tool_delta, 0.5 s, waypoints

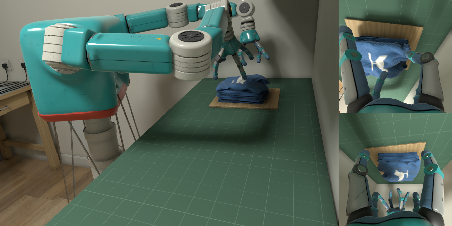R 205 222 937, 27 89 36, -29 -28 92, 126, tips 0 -73 123, 72 0 123, 0 73 123, -72 0 123. L 320 248 1109, 6 98 -20, 89 4 46, 59, tips 0 37 123, 96 0 109, 0 -36 124, -91 0 113. Base. Camera 393, -4 37 93, 99 11 0

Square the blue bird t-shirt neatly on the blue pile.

R500500500t500500500i500500500m500500500r500500500 L521488488504506499501t500501500i500500500m500499500r496500497 B500500500
